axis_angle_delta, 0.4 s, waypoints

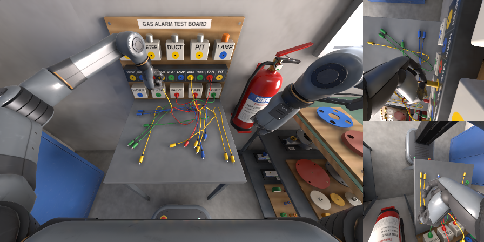R 410 -294 957, 64 -28 -72, -46 61 -65, 10, tips 17 28 107, 26 65 109, 6 44 75, -13 40 67. L 670 97 940, 57 -62 -55, 43 -34 84, 0, tips 15 -37 108, 24 -51 109, 6 -45 64, -14 -43 57. Base. Head 0 50. Camera 128 -1 1281, 65 0 -76, 0 -100 0

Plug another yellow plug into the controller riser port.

right position: 2.0 7.0 -1.0; rotation: -0.37 -0.15 0.92 24.5; gripper: 1.5; thumb: 0.0 -0.4 0.0; index: 0.0 0.3 0.0; middle: 0.0 0.0 -0.1; ring: 0.0 0.0 0.0
left position: -0.6 0.4 0.4; rotation: -0.18 -0.79 -0.58 0.2; gripper: 0.8; thumb: 0.2 0.8 0.0; index: 0.1 -1.3 -0.1; middle: 0.0 0.2 1.0; ring: 0.0 0.3 0.9
base: 0.0 0.0 0.1
